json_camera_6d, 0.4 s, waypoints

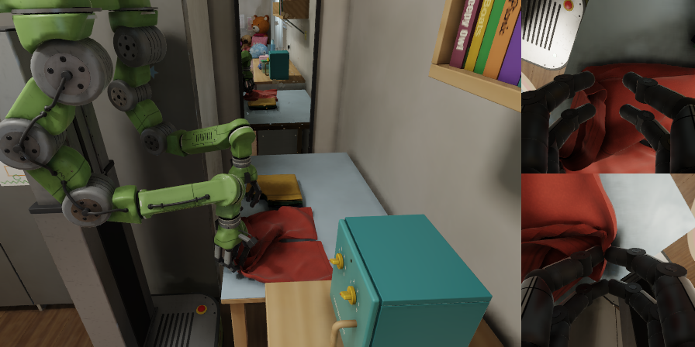R -78 261 891, 3 88 48, -62 39 -68, 0, tips 19 -9 145, 18 5 143, -18 5 143, -18 -5 143. L -56 100 1057, 2 88 48, 90 -22 36, 26, tips 19 21 147, 18 -21 146, -18 -20 147, -18 20 146. Base. Camera 1444, -2 -88 -48
{"right": {"position": [-0.078, 0.261, 0.891], "rotation": [0.787, 0.279, -0.551, -0.617, 0.393, -0.682], "gripper": 0.000, "thumb": [0.019, -0.009, 0.145], "index": [0.018, 0.005, 0.143], "middle": [-0.018, 0.005, 0.143], "ring": [-0.018, -0.005, 0.143]}, "left": {"position": [-0.056, 0.100, 1.057], "rotation": [-0.428, -0.425, 0.798, 0.904, -0.225, 0.365], "gripper": 0.026, "thumb": [0.019, 0.021, 0.147], "index": [0.018, -0.021, 0.146], "middle": [-0.018, -0.020, 0.147], "ring": [-0.018, 0.020, 0.146]}, "base": [0.000, 0.000, 0.000]}

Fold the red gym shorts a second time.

{"right": {"position": [-0.078, 0.262, 0.891], "rotation": [0.787, 0.279, -0.550, -0.616, 0.393, -0.683], "gripper": 0.000, "thumb": [0.018, 0.021, 0.125], "index": [0.018, -0.032, 0.114], "middle": [-0.018, -0.031, 0.116], "ring": [-0.018, 0.031, 0.116]}, "left": {"position": [-0.060, 0.114, 1.060], "rotation": [-0.634, -0.359, 0.685, 0.773, -0.320, 0.548], "gripper": 0.026, "thumb": [0.019, 0.021, 0.147], "index": [0.018, -0.021, 0.146], "middle": [-0.018, -0.021, 0.147], "ring": [-0.018, 0.021, 0.147]}, "base": [0.000, 0.000, 0.000]}
